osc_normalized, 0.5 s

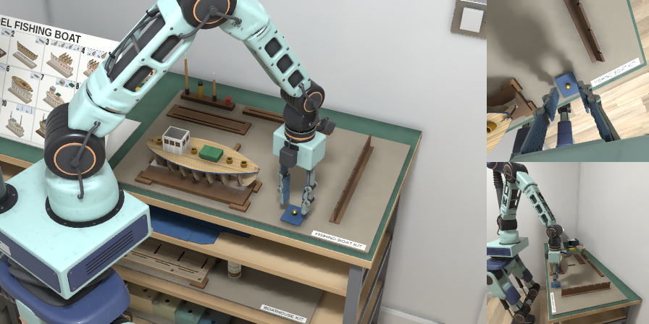R 421 -220 865, 0 0 -100, 6 -100 0, 43. Camera -630 -931 2017, 60 49 -64, 64 -77 0

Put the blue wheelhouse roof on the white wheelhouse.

[0.002, -0.001, -0.089, 0.000, 0.000, 0.000, 0.38]
